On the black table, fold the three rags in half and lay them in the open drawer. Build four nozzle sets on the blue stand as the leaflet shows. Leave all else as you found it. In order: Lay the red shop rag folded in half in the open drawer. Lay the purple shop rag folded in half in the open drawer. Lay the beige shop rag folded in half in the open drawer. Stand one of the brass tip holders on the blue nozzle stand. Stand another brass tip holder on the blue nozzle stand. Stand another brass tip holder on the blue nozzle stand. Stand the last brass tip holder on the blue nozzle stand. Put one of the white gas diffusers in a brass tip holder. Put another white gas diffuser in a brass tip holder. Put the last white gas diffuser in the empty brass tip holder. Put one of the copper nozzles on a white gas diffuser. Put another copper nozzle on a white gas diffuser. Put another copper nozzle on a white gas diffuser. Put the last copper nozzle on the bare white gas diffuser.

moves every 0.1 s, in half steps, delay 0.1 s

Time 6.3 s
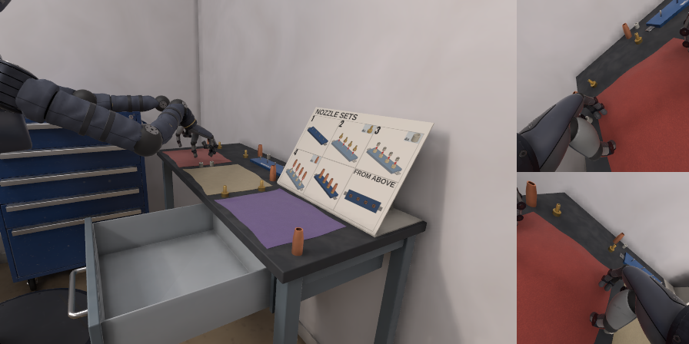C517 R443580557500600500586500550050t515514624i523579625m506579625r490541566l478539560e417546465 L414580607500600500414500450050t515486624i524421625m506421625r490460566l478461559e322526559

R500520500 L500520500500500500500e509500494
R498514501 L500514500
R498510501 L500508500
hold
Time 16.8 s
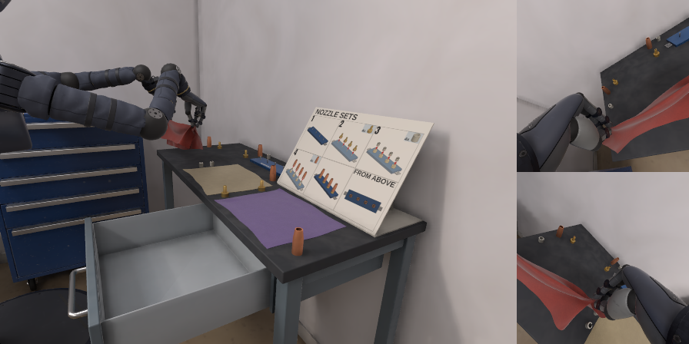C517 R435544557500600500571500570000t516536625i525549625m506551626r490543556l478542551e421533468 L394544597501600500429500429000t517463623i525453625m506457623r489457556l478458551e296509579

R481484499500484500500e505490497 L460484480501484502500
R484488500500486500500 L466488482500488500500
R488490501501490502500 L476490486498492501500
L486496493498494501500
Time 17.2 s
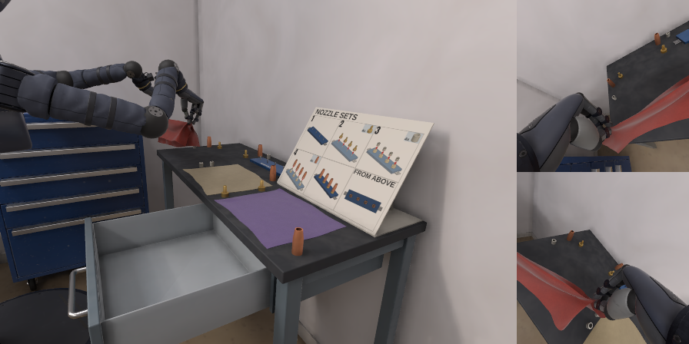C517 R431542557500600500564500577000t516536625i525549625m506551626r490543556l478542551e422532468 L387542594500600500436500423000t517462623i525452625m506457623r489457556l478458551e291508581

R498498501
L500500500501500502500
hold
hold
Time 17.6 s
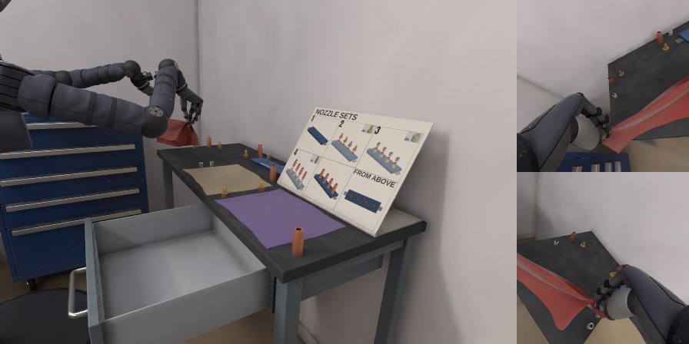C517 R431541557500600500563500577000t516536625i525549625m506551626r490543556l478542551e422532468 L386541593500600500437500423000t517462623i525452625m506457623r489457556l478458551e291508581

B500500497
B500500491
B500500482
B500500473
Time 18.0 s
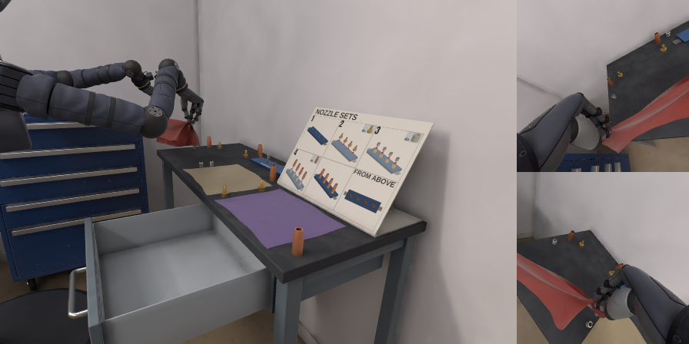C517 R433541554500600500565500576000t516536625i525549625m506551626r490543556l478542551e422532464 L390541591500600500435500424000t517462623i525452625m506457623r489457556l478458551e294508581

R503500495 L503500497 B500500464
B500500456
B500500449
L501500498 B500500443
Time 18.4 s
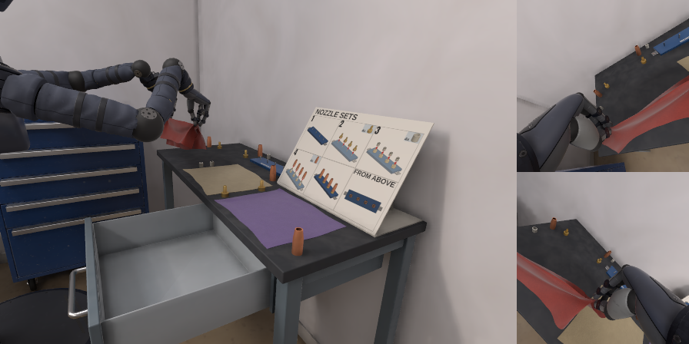C517 R445542536500600500574500567000t516536625i525549625m506551626r490543556l478542551e423532448 L406542578500600500426500433000t517462623i525453625m506457623r489457556l478458551e310508580

B500500437
R501500498 L501498498 B500500431
B500500426
B500500423
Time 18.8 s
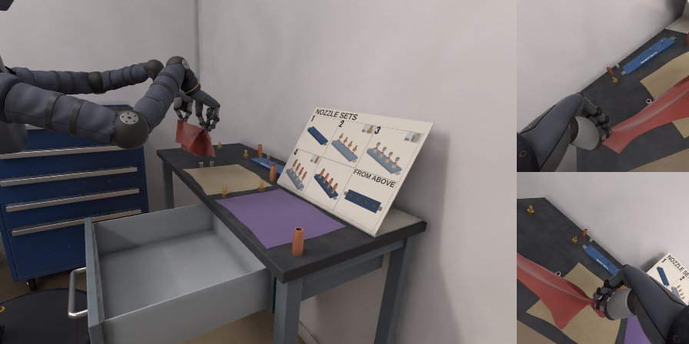C517 R459542504500600500586500551000t516536625i525549625m506551626r490543556l478542551e419532423 L429542554500600500414500449000t517462623i525453625m506457623r489457556l478458551e335508575

R499498498 B500500420
B500500417
B500500415
L499500498 B500500415
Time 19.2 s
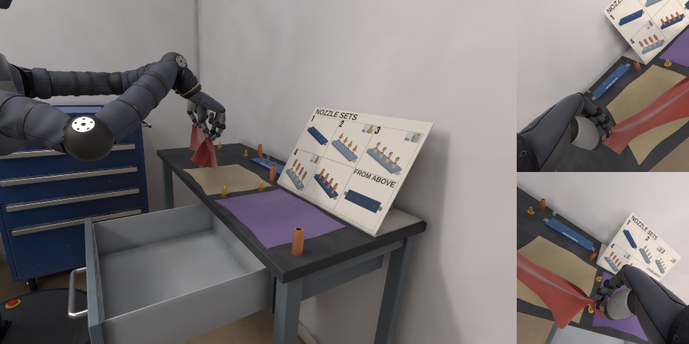C517 R466542464500600500596500529000t516538624i525549625m505548624r490543556l478542551e408532394 L450542519500600500404500471000t517462623i525453625m506457623r489457556l478458551e364508562

B500500416
B500500418
Rt505539479 B500500420
B500500423
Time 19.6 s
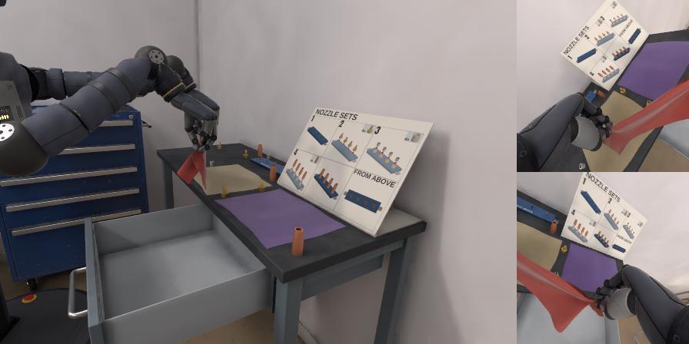C517 R462541417500600501600500502000t516539624i525549625m505548624r490543556l478542551e391532369 L462542475500600500400500498000t517462623i524453625m506457623r489457556l478458551e388508542

B500500427
B500500433
L499498502t503467483 B500500439
B500500445
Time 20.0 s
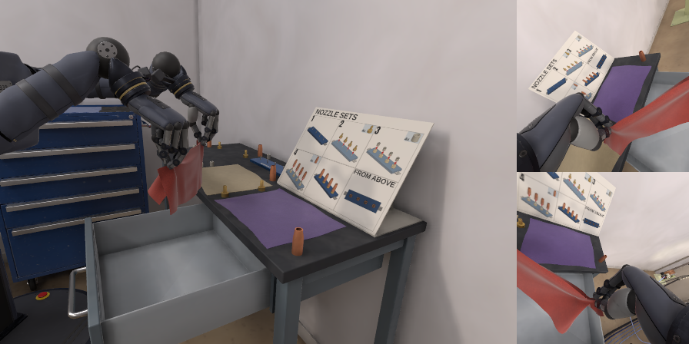C517 R453542389500600501599500484000t516539624i525549625m505548624r490543556l478542551e372532352 L463542446500600501401500516000t517461623i525453625m506457623r489457556l478458551e404508522

B500500451
R501500502498500501500 L501500502 B500500459
B500500467
R501498504 L501500504 B500500475
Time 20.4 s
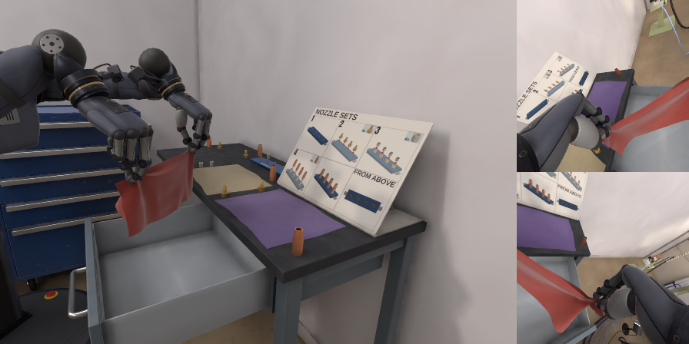C517 R444542370500600500596500472000t516539624i525549625m505548624r490543556l478542551e358532343 L460542425500600501404500528000t517461623i525452625m506457623r489457556l478458551e412508508

B500500484
R501498504 L499500504i492519490 B500500493
R501500504 B505500499
B516500500
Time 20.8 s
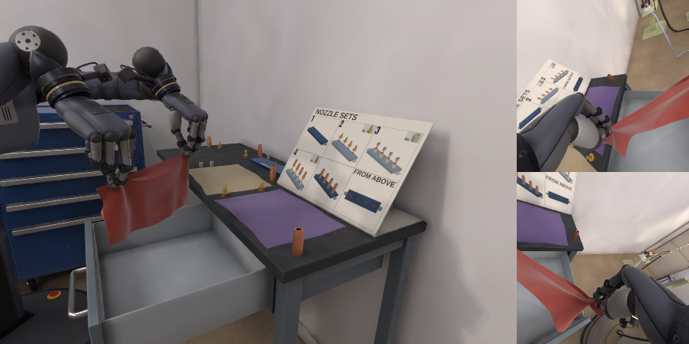C517 R443541366500600500595500469000t516539624i525549625m505548624r490543556l478542551e356532342 L460541420500600500405500531000t517460623i525451625m506457623r489457556l478458551e414508505

L504502501 B531500500
B543500501
B552500501
B558500501
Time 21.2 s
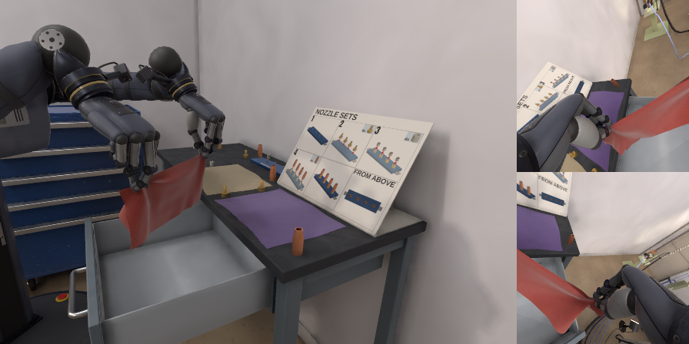C517 R461542360500600500595500469000t516539624i525549625m505548624r490543556l478542551e372532337 L479542414500600500405500531000t517460623i525451625m506457623r489457556l478458551e430508500

B561500500
B560500500
B555500500
B546500500
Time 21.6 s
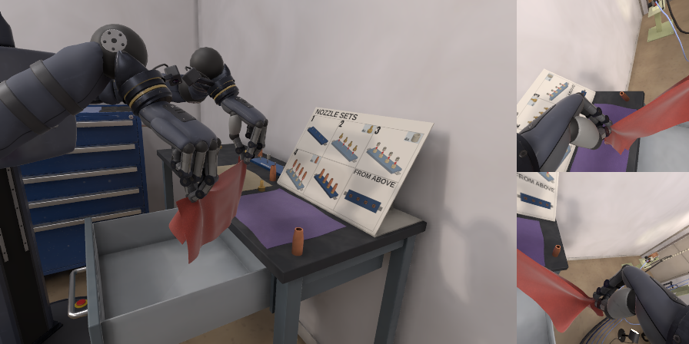C517 R483542353499600500595501469000t516539624i525549625m505548624r490543556l478542551e396532329 L500542408500600500405500531000t517460623i525451625m506457623r489457556l478458551e454508492

B535500500
B523500500
B510500501
B501500509
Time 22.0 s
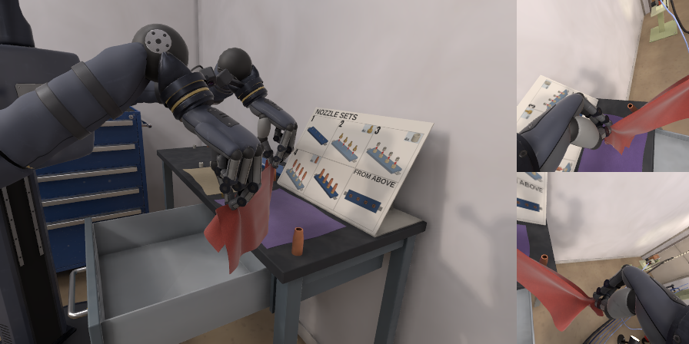C517 R493542350499600500595501469000t516539624i525549625m505548624r490543556l478542551e406532326 L511542404500600500405499531000t517460623i525451625m506457623r489457556l478458551e464508489

R494496502499500498500 B499500524
R497496505 B499500540
L503502505 B500500554
R505502505 L504502507 B500500564
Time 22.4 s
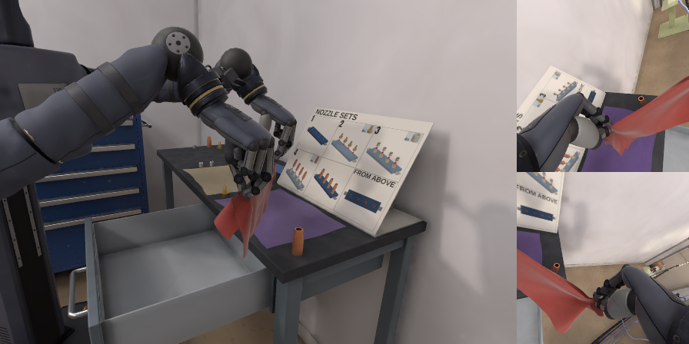C517 R500541366500600500598500479000t516539624i525549625m505548624r490543556l478542551e417532332 L512542422500600501402500521000t518460623i525451625m506457623r489457556l478458551e457508501

R501500504 B500500570
B500500572
Rt504537479 B500500570
Rm499485491 B500500565
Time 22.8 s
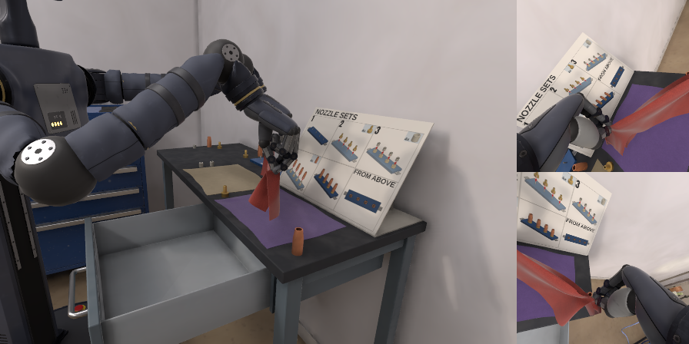C517 R512541400500600500600500500000t517543624i526549625m505545623r490543556l478542551e438532350 L512542457500600500400500500000t518460623i525449626m506458623r489457556l478458551e442508523

B500500556
B500500544
L499498496 B500500528
R500500494 B500500513
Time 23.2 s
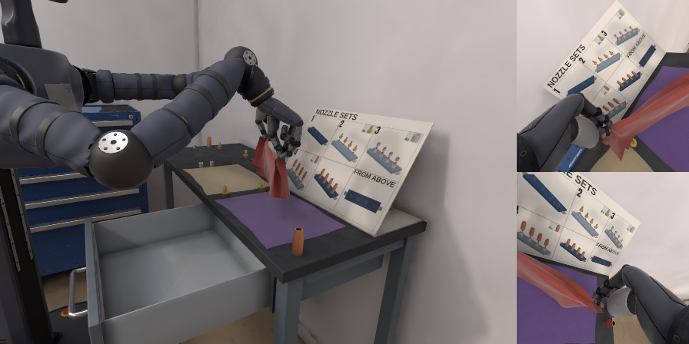C517 R516541423500600500599500514000t518543624i526550626m505544623r490543556l478542551e449532363 L508541479500600500401500486000t518460623i525450626m505459622r489457556l478458551e429508535

R500500492 L502500493
Li492521489
hold
hold
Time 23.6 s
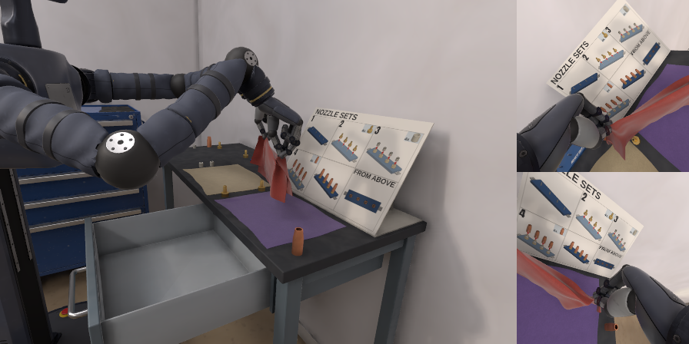C517 R516541423500600500599500514000t519543624i526550626m505543622r490543556l478542551e449532363 L508541479500600500401500486000t519459623i525450626m505460622r489457556l478458551e429508535

hold
Rt505526484m499494496
hold
hold
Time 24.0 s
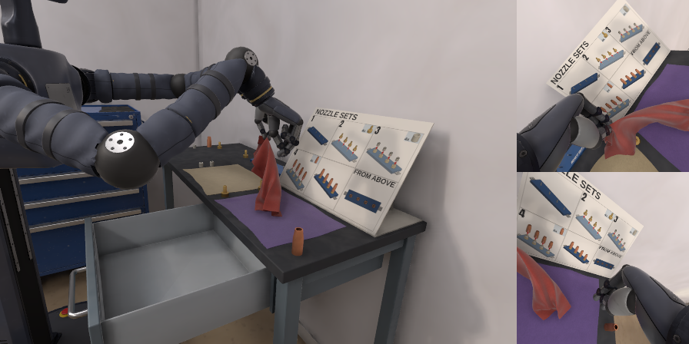C517 R516541422500600500599500514000t515553620i524546624m505537619r490543556l478542551e449532363 L508542479500600500401500486000t519459623i525449626m505460622r489457556l478458551e429508535

Rt501501500i498498499m501508504r500500501
Rt501499501i498499499m501509504r500499503l501499502
Rt500493503i499502500m501511505r500498505l501499504
Rt501508496i497493497m499503502r500499500l501500500
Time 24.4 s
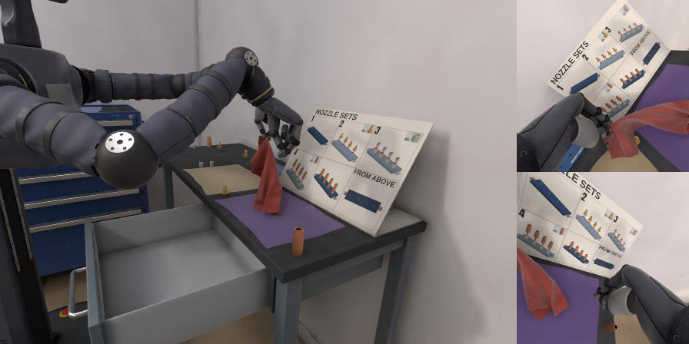C517 R516541422500600500599500514000t515552621i524549625m505540619r490542558l478541553e449532363 L508542479500600500401500486000t519459623i525450626m505460622r489457556l478458551e429508535

Rt501508495i498492497m499502502r500501497l500501498
Rt500502498i499495499m499504504r500501497
Rt499492502i501500500m499508506r500501498l500501498
Rt499491503m499509506
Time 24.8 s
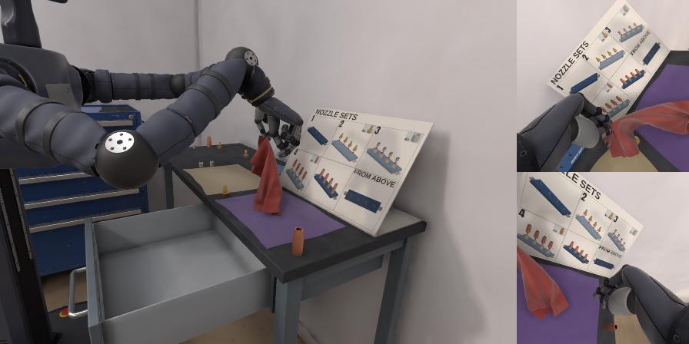C517 R516541422500600500599500514000t515553619i525549625m505539620r490543556l478542551e449532363 L508542479500600500401500486000t519459623i525450626m505460622r489457556l478458551e429508535

Rt498492502i500501500r500500501l501499501
Rr500499503l501499503
Rl501499503
Rt497492502i500501501r500499503l500499502
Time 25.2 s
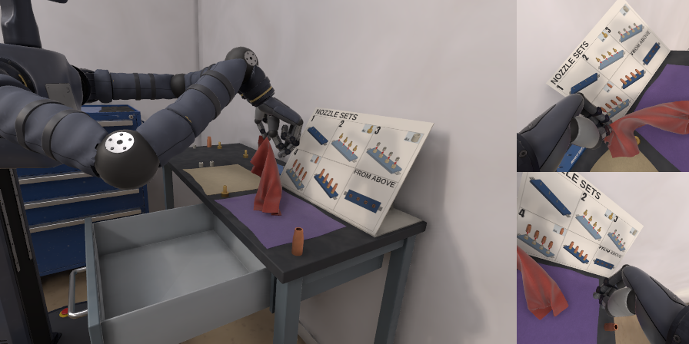C517 R516541422500600500599500514000t516552619i526550625m505539620r490542558l479541553e449532363 L508542479500600500401500486000t519459623i525450626m505460622r489457556l478458551e429508535

Ri501501501l500499502
hold
Rt496492502
Rm498510506
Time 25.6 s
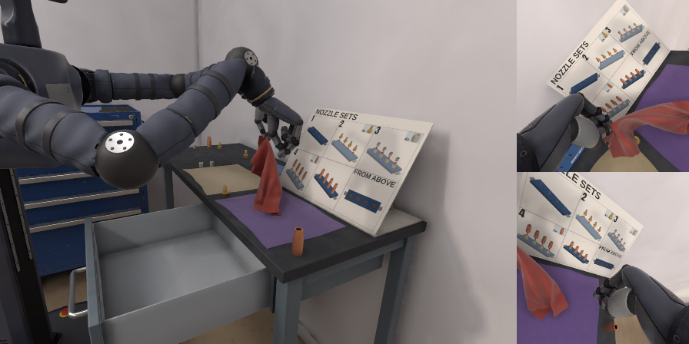C517 R516541422500600500599500514000t515551619i526550626m505539620r490541560l478540555e449532363 L508542479500600500401500486000t519459623i525450626m505460622r489457556l478458551e429508535

Rt496492501i501501500
R499500498i502502500 L499498498
R501498489t495485503i502508502m498517508r500500502l501500501 L502492491
R506496476t495473504i503520504m497528509l500500502 L503482481
R510494458500498500500t495465503i503530504m496537509l500500503 L504472468500498500500
R511494446500496500500t495470502i500523502m498529504r500500502 L505466457500496500500
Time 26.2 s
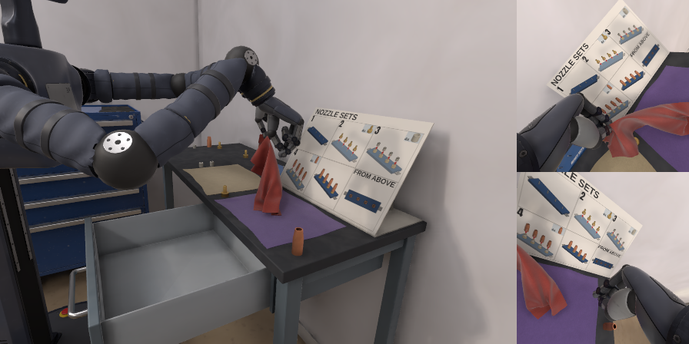C517 R517541419500600500599500514007t513536621i528559628m503555626r490541562l478540556e448532360 L508539477500600500401500486000t519459623i525450626m505460622r489457556l478458551e431506531

R510494444t499486500i499513500m500515499r500500502 L506462453
R508494444500498500500t501495501i498504498r500500502l500500501 L502462454500498500500
R505494447500498500500t502499501i498503497m502503499r500500502 L501462456499498498500
R503494450500496500500t502501501i498504497m502501499l501500501 L500460459499496498500
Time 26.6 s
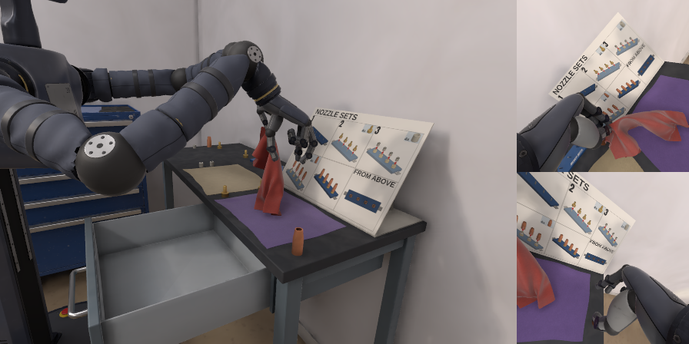C517 R518540407500600500599500516046t511515622i527574629m502577627r490541564l478540558e445532352 L509531467500600500401500484000t519459623i525450626m505460622r489457556l478458551e434502523

R501494450i499503498m503500499r500499501 L498460459
R499492449t501501501r500499501l501499501 L497456457500498500500
R499492449500498500500t501501501 L497454457
R498494451i499500500 L495450458500498500500e505460455
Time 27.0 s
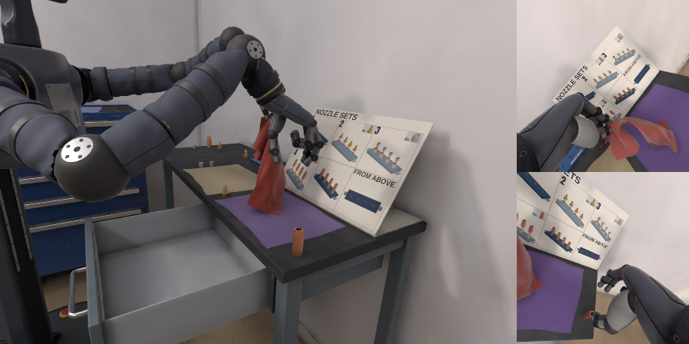C517 R518538396500600500598500518046t513516623i525577626m505577626r490540566l479539559e442531346 L509522458500600500402500482000t519459623i525450626m505460622r489457556l478458551e436496514

R498494451500498500500t501501501 L495448458
R494494452 L493448458500498500500
R492494453500498500500t501500501i499500499m501500500 L489454457500498500500
R491496457t501500500 L487462458500498500500
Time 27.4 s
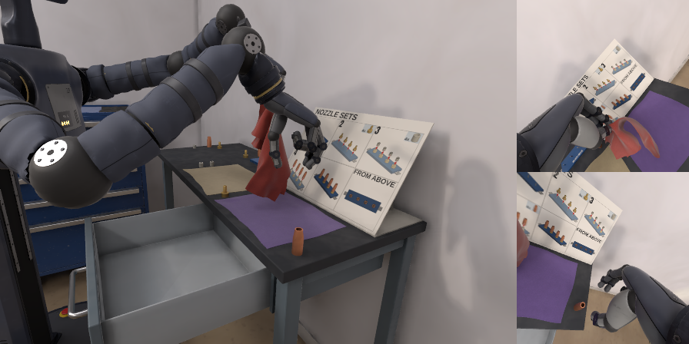C517 R517537386500600500598500520045t514517624i524577626m506577626r490540566l479539560e438531339 L507512449500600500402500480000t519459623i525450626m505460622r489457556l478458551e436488504

R486496462500498500500 L482472461500498500500
R481496466500496500500 L478482464e496476478
R479498468 L470492464500496500500e491470488
R478500471500496500500 L464496464e489466490
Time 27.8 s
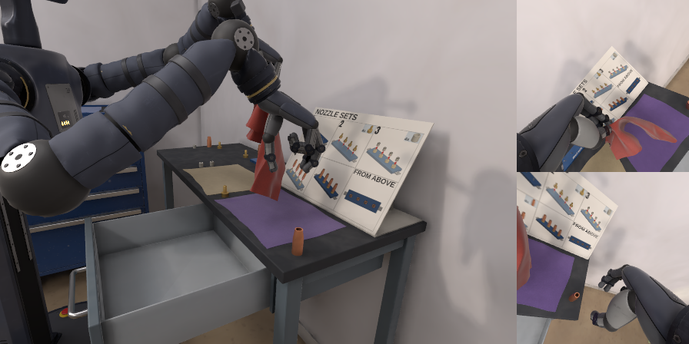C517 R514536378500600500598500522045t515517624i523577625m506577626r490540566l479539560e434531334 L503507441500600500402500479000t519459623i525450626m505460622r489457556l478458551e435483499

R475504474501494502500 L457500464500496500500e488466493
R475502474501494502500 L456498464500496500500e485460491
R476504473500494500500 L452498465500496500500e481456490
R475506474500494500500e471496468 L448498466500496500500e483464490
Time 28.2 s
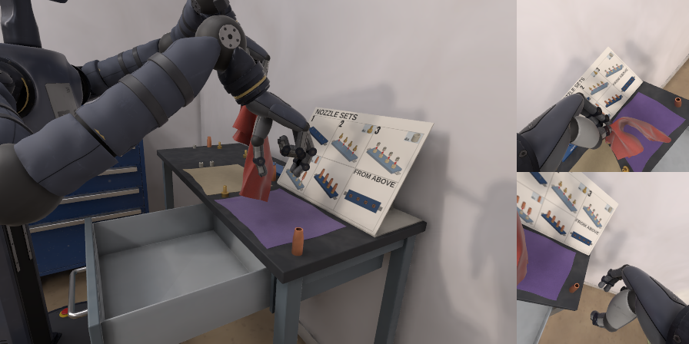C517 R509537372500600500597500525045t515517624i523577625m506577626r490540566l479539560e428532328 L494506433500600500403500476000t519459623i525450626m505460622r489457556l478458551e432475497

R475506474500494500500 L446500467500496500500e489478488
R477504475500494500500 L448500466500496500500e488476487
R478506479500494500500 L451500469e485470483
R476508479500494500500 L453500471501496502500e486474485
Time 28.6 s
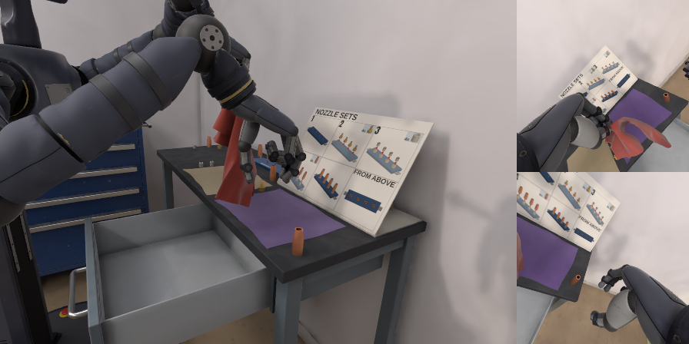C517 R503539366500600500595500530045t515517624i523577625m506577626r490540566l479539560e422531322 L482507425501600500404501473000t519459623i525450626m505460622r489457556l478458551e429469494

R477508481500496500500 L454504473501496502500e492486484
R477508481500496500500 L454510473500496500500e496494485
R473512484501496502500 L454518475498496501500e498498486
R472514487501496502500 L455524479498496501500
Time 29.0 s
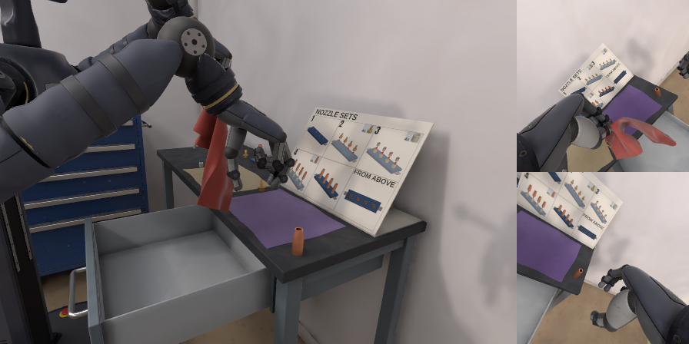C517 R499540363501600500594499533045t515517624i523577625m506577626r490540566l479539560e415530317 L473508421501600500405501470000t519459623i525450626m505460622r489457556l478458551e428467491

R472514489500496500500 L455530479500496500500
R471514491500496500500 L453534479501496502500
R469518492500496500500 L454538481501496502500
R471518493500496500500 L458538482500496500500
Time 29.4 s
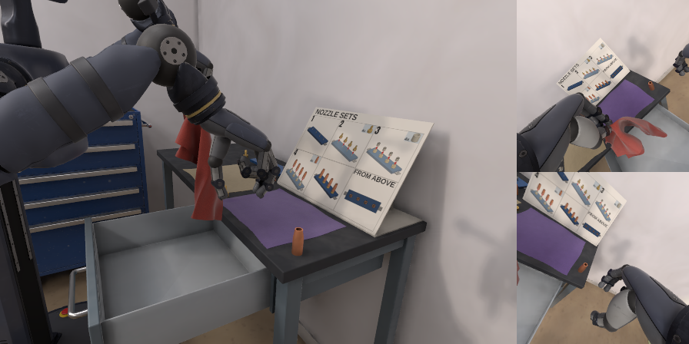C517 R492544361500600500593500536045t515517624i523577625m506577626r490540566l479539560e408528312 L463515416500600500405500467000t519459623i525449626m505460622r489457556l478458551e428468488

R476514496 L465534486
R483510498500498500500 L475524492500498500500
L487512497
R498502501 L496504499
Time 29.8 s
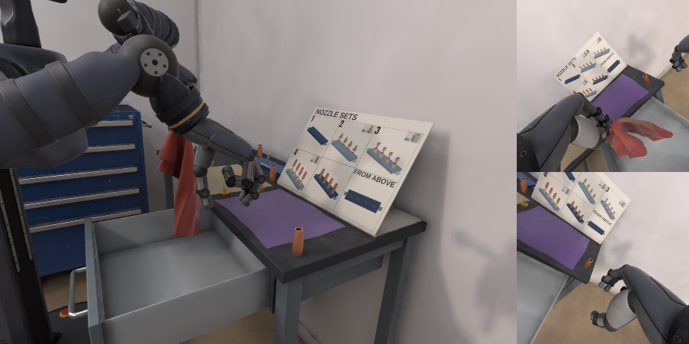C517 R488546360501600500593499538045t515517624i523577625m506577626r490540566l479539560e403526309 L456521414501600500406501466000t519459623i525450626m505460622r489457556l478458551e429470486

L500502500501500502500
hold
hold
hold
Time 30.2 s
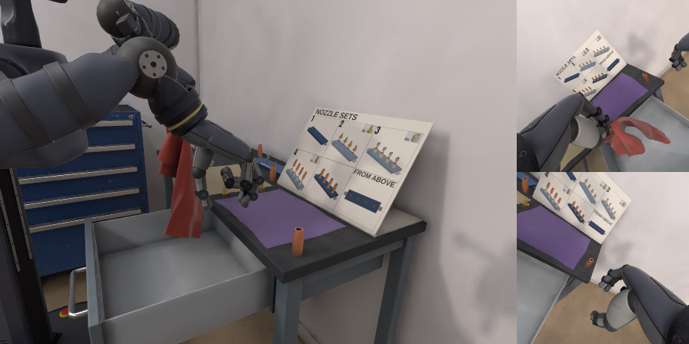C517 R488547360500600500593500538045t515517624i523577625m506577626r490540566l479539560e403526309 L456522414500600500406500465000t519459623i525450626m505460622r489457556l478458551e429470486

hold
hold
hold
hold
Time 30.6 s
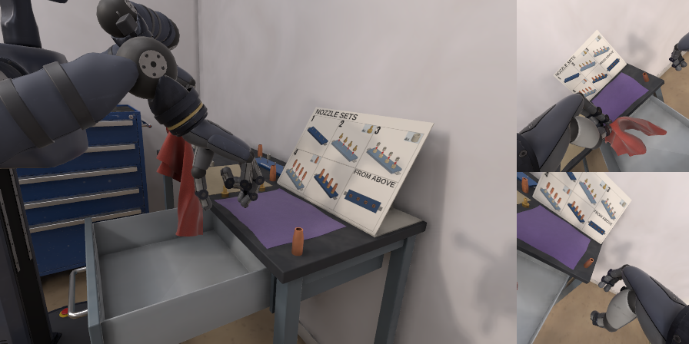C517 R488547360500600500593500538045t515517624i523577625m506577626r490540566l479539560e403526309 L456522414500600500406500465000t519459623i525450626m505460622r489457556l478458551e429470486

hold
hold
hold
hold
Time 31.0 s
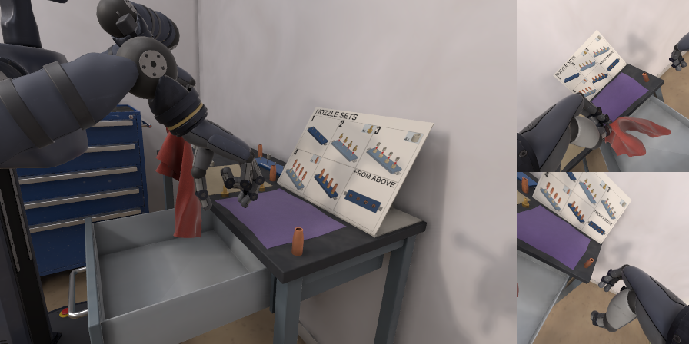C517 R488546360500600500593500538045t515517624i523577625m506577626r490540566l479539560e403526309 L456522414500600500406500465000t519459623i525450626m505460622r489457556l478458551e429470486

hold
hold
hold
hold
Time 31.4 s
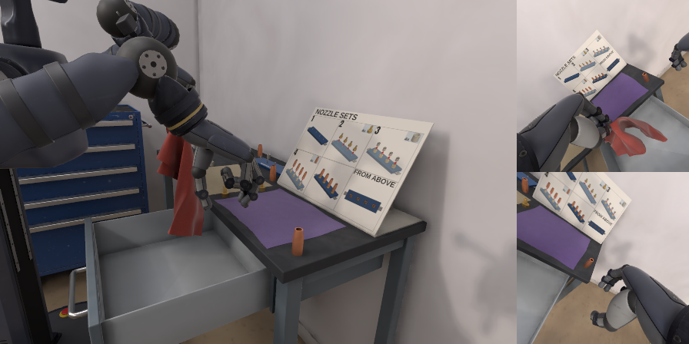C517 R488546360500600500593500538045t515517624i523577625m506577626r490540566l479539560e403526309 L456522414500600500406500465000t519459623i525450626m505460622r489457556l478458551e429470486

hold
hold
hold
hold
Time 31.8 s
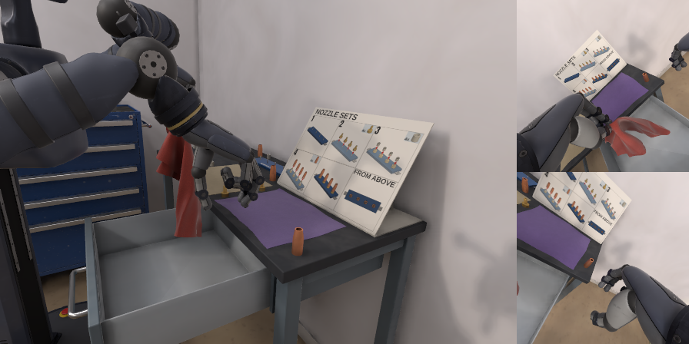C517 R488547360500600500593500538045t515517624i523577625m506577626r490540566l479539560e403526309 L456522414500600500406500465000t519459623i525450626m505460622r489457556l478458551e429470486

hold
hold
hold
hold
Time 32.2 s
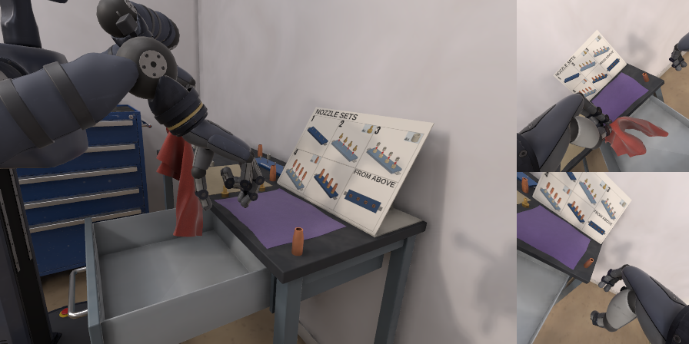C517 R488547360500600500593500538045t515517624i523577625m506577626r490540566l479539560e403526309 L456522414500600500406500465000t519459623i525450626m505460622r489457556l478458551e429470486

hold
hold
hold
hold
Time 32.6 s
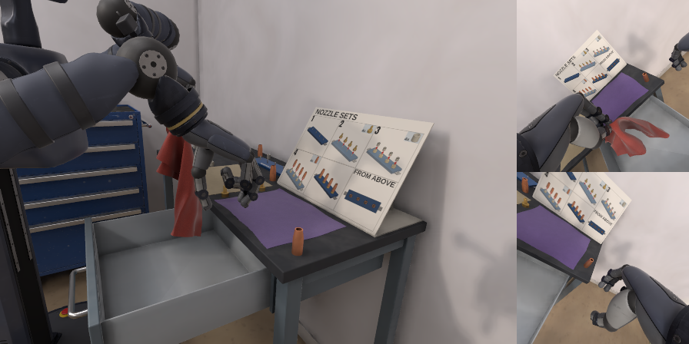C517 R488547360500600500593500538045t515517624i523577625m506577626r490540566l479539560e403526309 L456522414500600500406500465000t519459623i525450626m505460622r489457556l478458551e429470486

hold
hold
hold
hold
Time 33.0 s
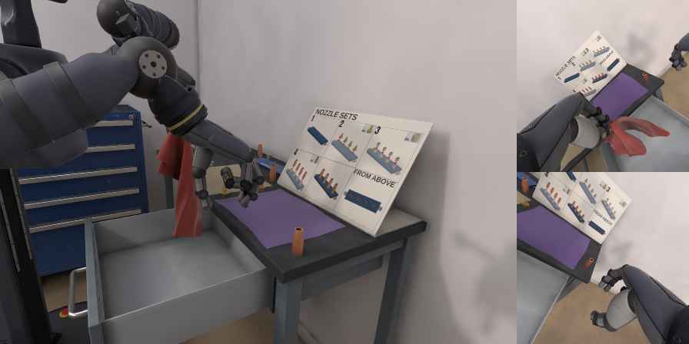C517 R488547360500600500593500538045t515517624i523577625m506577626r490540566l479539560e403526309 L456522414500600500406500465000t519459623i525450626m505460622r489457556l478458551e429470486

hold
hold
hold
hold
